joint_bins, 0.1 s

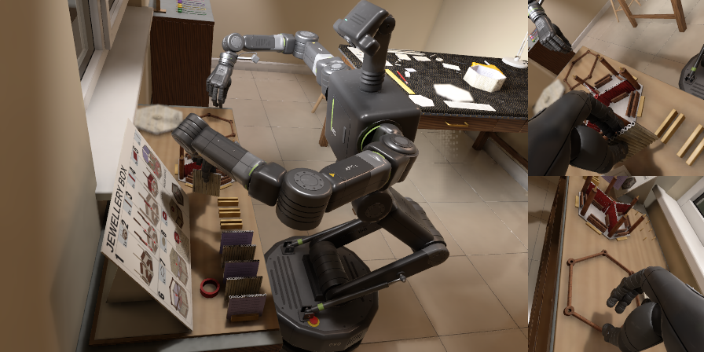R joints 86 89 -75 104 118 -66 -52, 425 -398 84, 0 0 -100, 50 87 0, 21, tips 15 29 124, 24 65 125, 6 65 125, -10 41 66, -21 39 60. L joints 105 35 -92 85 126 -73 -65, 503 80 105, 0 1 -100, 35 94 1, 3, tips 15 -36 124, 24 -54 125, 6 -53 126, -10 -41 59, -21 -41 53. Torso joints 169. Base. Camera 585 922 775, -22 -76 -61, -98 17 14

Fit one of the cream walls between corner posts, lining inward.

128 128 128 128 128 128 128 56 128 128 128 128 128 128 128 128 128 128 128 128 128 128 128 126 114 130 112 128 122 120 0 128 128 128 128 128 128 128 128 128 128 128 128 128 128 128 128 128 128 128
